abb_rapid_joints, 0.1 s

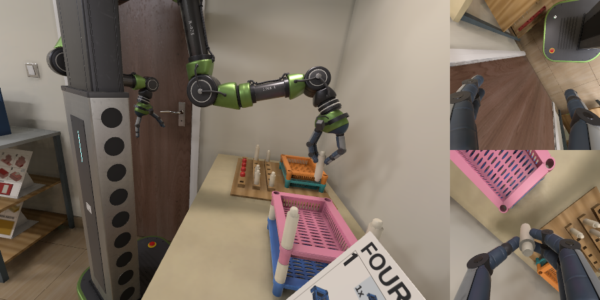R joints 60 6 100 -21 -71 -146, 283 -651 234, 1 0 -100, 7 100 1, 12, tips 0 -14 144, 12 15 146, -12 14 146. L joints -6 -39 125 0 -109 0, 207 207 164, 29 -3 -96, -95 9 -29, 126, tips 0 75 145, 12 -74 147, -12 -74 147. Torso joints 813. Base. Camera -393 -795 437, 75 59 -31, 64 -76 8
T_ROB_R: MoveAbsJ [60.4,5.6,99.6,-21.4,-71.5,-145.8], vmax, fine, tool0;
T_ROB_R: g_MoveTo 11.5;
T_ROB_R: Set_thumb [0.0,-14.2,143.8];
T_ROB_R: Set_index [11.5,15.4,146.4];
T_ROB_R: Set_middle [-11.5,13.5,146.3];
T_ROB_L: MoveAbsJ [-5.7,-39.4,125.2,0.2,-108.8,0.1], vmax, fine, tool0;
T_ROB_L: g_MoveTo 126.1;
T_ROB_L: Set_thumb [0.0,75.2,145.4];
T_ROB_L: Set_index [11.5,-74.1,146.5];
T_ROB_L: Set_middle [-11.5,-74.1,146.5];
Set_torso [812.5];
Set_base [0.0,0.0,0.0];

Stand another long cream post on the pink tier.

T_ROB_R: MoveAbsJ [67.1,9.0,95.6,-19.1,-69.4,-150.0], vmax, fine, tool0;
T_ROB_R: g_MoveTo 0.1;
T_ROB_R: Set_thumb [0.0,3.3,135.9];
T_ROB_R: Set_index [11.5,-0.9,139.4];
T_ROB_R: Set_middle [-11.5,-1.4,140.1];
